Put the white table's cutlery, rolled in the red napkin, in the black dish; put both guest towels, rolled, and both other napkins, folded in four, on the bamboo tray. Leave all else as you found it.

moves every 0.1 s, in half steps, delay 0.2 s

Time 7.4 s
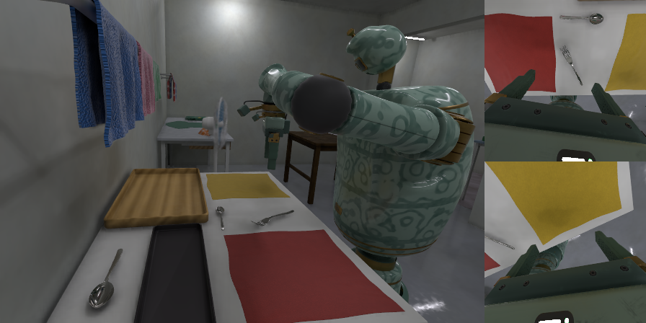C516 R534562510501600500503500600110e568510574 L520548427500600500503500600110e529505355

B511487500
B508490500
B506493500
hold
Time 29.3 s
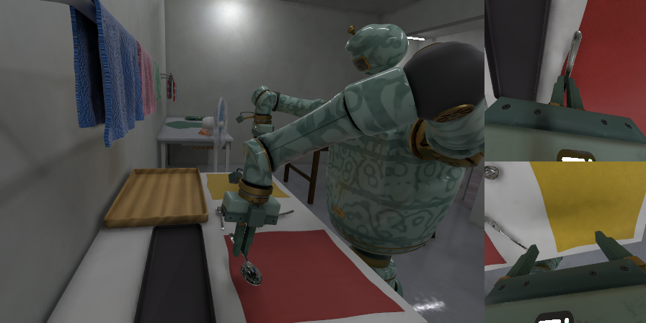C516 R521561488501600500479500598110e539510558 L502584368483599496595517527008e561497330

L492498510e496516498 B497506500
L497500505
hold
hold
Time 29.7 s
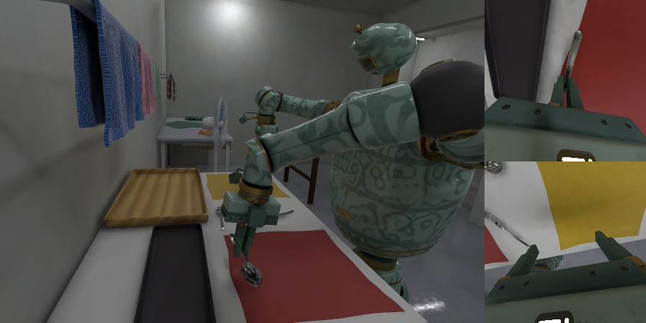C516 R523561485501600500479500598110e541510555 L502584368483599496595517527008e561501327

hold
hold
L512502502501500498500
L525506509502498496500
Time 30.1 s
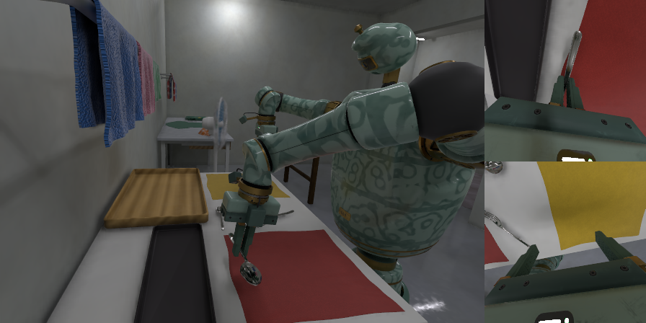C516 R523561485501600500479500598110e541510555 L502584369483599496595517527008e561501328

L538508514501496494500
L549510515502496492500
L550512516503496490500
L548516517503496490500e503506495
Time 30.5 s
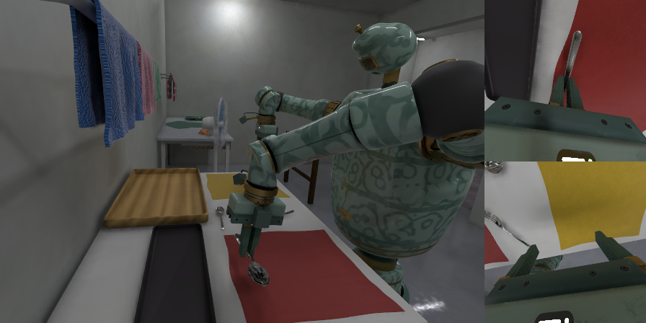C516 R523561485501600500479500598110e541510555 L508586371487599497595514529008e562500327

L540518515
L533520511502500496500
L523520508
L513520505
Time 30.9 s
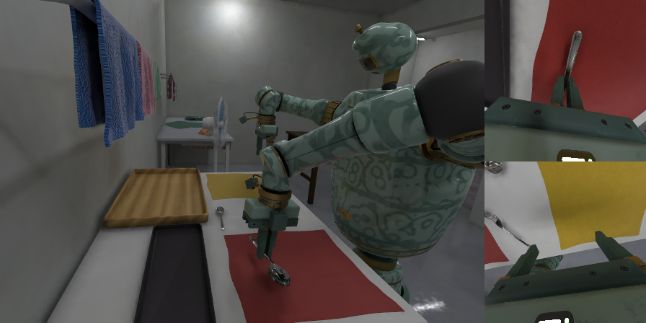C516 R523561485501600500479500598110e541510555 L517590374492600498595508531008e563501326

L506518501
L502514501
L502510501
L501508498
